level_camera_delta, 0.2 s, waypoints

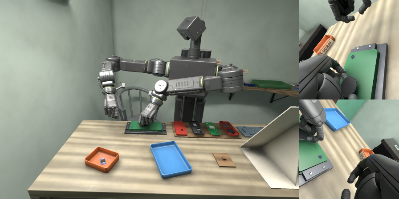R -160 378 671, 0 100 0, 33 0 -95, 6, tips 15 26 90, 15 52 92, 6 37 62, -8 34 56, -18 33 50. L -9 420 671, -1 100 0, 71 1 70, 16, tips 14 -20 90, 14 -58 93, 5 -38 53, -8 -34 48, -18 -34 43. Base. Camera 441, 1 38 92, 100 -2 0

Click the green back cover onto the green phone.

R500498501500500500505t499495500i499506499m500500499r500501500l500500500 L500498500500500500485t500495498i501507497m500500500r500500500l500499499
